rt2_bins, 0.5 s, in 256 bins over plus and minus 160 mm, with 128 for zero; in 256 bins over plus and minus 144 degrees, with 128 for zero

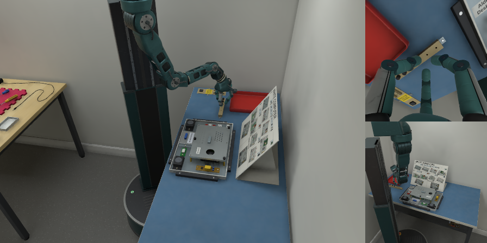R -25 431 76, 1 -1 -100, -18 -98 1, 22, tips 0 -19 152, 17 10 152, -17 10 152. Base. Camera 1258 -176 1043, -76 21 -62, 30 95 -5

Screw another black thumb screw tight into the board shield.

0 90 143 110 128 128 138 216 128 128 128 128 128 128 128 128 128 128 128 128
